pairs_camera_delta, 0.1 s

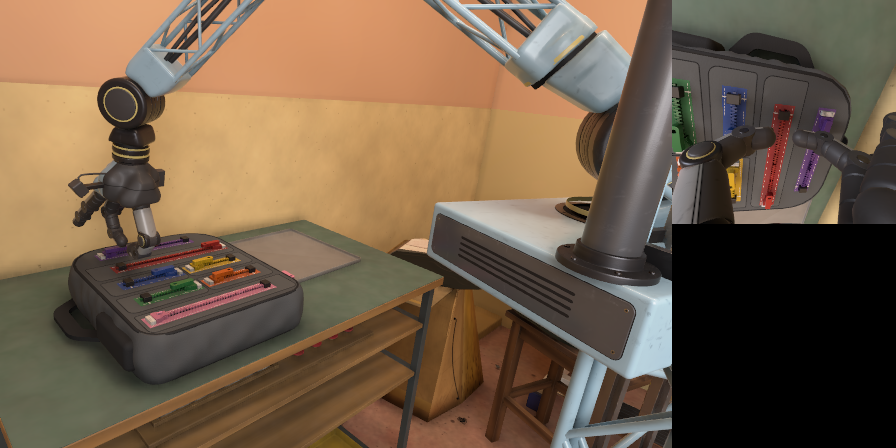R -394 47 849, -21 90 38, -77 -39 50, 19, tips 0 -22 158, 30 124 157, 0 21 160, -30 124 157. Base. Camera 1184, 9 -95 -30

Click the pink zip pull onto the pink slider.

position x=+36 y=-13 z=+21 rotation rx=+1.7 ry=-18.2 rz=-6.7 grip=+19 thumb thumb_x=+0 thumb_y=-11 thumb_z=+0 index index_x=+0 index_y=+0 index_z=+0 middle middle_x=+0 middle_y=+10 middle_z=+0 ring ring_x=+0 ring_y=+0 ring_z=+0 | base forward=+0 left=+0 turn_left=+0.0
